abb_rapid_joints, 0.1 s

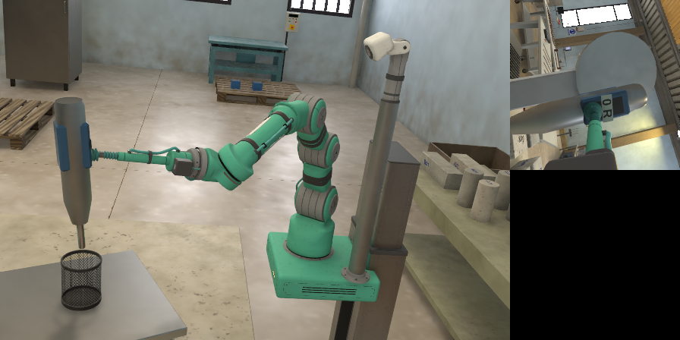R joints -56 16 21 67 -134 48 21, 669 593 1398, 92 36 16, -15 -6 99, 0. Torso joints 526. Camera 481 1622 1773, -12 -93 -35, -99 9 11
MoveAbsJ [-55.6,15.6,21.4,67.0,-134.4,47.8,21.1], vmax, fine, tool0;
g_MoveTo 0.0;
Set_torso [526.3];

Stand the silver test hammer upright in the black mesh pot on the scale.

MoveAbsJ [-55.6,15.5,22.3,67.1,-136.8,49.0,22.8], vmax, fine, tool0;
